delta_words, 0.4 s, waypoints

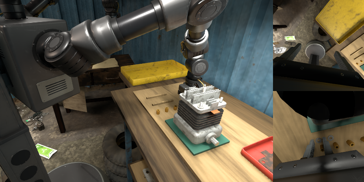R 243 427 619, 0 100 0, -93 0 -36, 27. L -147 195 1023, 0 100 0, 79 0 -61, 110. Camera 1297, 0 48 88, 100 0 0

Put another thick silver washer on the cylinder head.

R down 5 tipaway 0 L right 0 tipaway 0
